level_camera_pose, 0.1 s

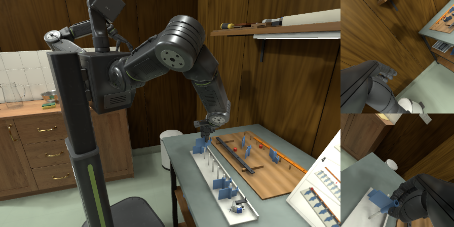R 133 400 718, 1 99 10, -13 -10 99, 4, tips 12 30 105, 20 50 106, 5 45 105, -8 34 53, -18 33 48. L -297 79 1291, 0 100 -1, -99 0 -17, 81, tips 13 10 103, 18 -89 104, 3 -90 105, -11 -90 102, -24 -88 86. Camera 1310, -1 36 93, 100 4 0
R533600430501599510487490599004t500500500i500500500m500500500r500500500l500500500 L426520573500600499401500483081t500500500i500500500m500500500r500500500l500500500

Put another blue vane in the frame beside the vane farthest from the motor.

R533601430501599510486490599000t500504499i500498499m500499500
